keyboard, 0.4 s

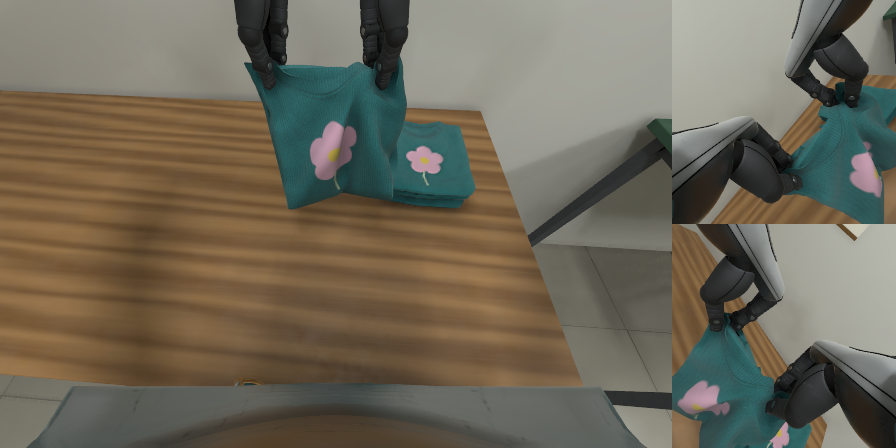R 49 158 319, 0 100 0, -26 0 97, 5, tips 16 27 124, 21 46 124, 5 46 125. L -74 157 318, 0 100 0, -26 0 -97, 2, tips 16 -27 124, 21 -44 123, 4 -45 124. Base. Head 0 58. Camera 465, 0 85 53, 100 0 0

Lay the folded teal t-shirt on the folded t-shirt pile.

R> x5 L> x2 B -3 -42 0.0
